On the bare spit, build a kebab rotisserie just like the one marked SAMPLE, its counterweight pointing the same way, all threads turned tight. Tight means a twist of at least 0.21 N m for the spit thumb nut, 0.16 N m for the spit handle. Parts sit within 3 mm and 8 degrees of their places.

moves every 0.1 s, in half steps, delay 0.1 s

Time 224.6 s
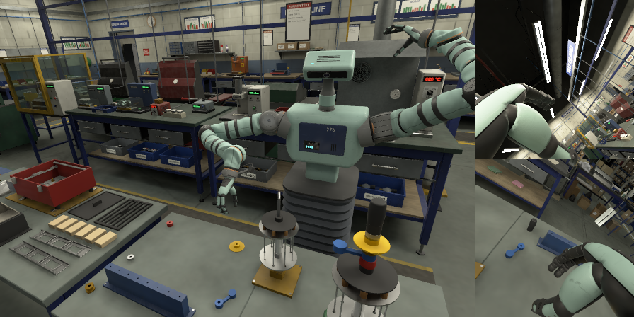C523 R484646471518598489430505429042t513512605i520566605m506567605e460598560 L656507545448550569528587458081t513510603i518411604m503410605e670540441

R423540562506530506500
R423540562507530503500
R423540562507530503500
R425538561505530504500
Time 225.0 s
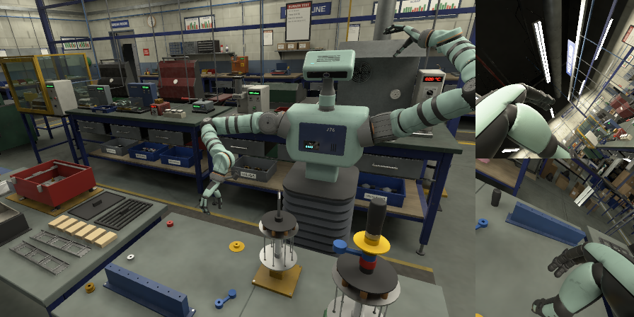C523 R466655484513599490416506446043t513512605i520566605m506567605e462592571 L656507545448550569528587458081t513510603i518411604m503410605e670540441

R425538561506528506500
R425540561508528505500
R425540561507530503500
R423538562505530504500
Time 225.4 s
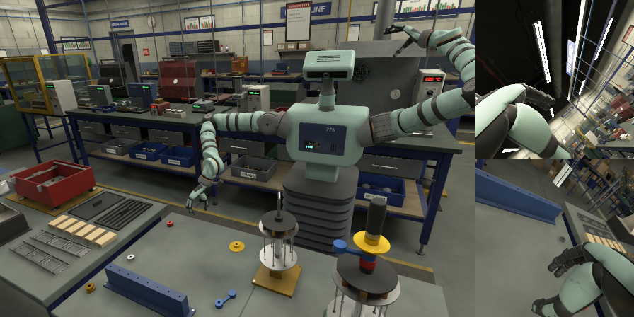C523 R449665497509599492406506466043t513512605i520566605m506567605e463588577 L656507545448550569528587458081t513510603i518411604m503410605e670540441

R423540562506530506500
R424540559506530506500
R424538559505530504500
R424540559507528503500
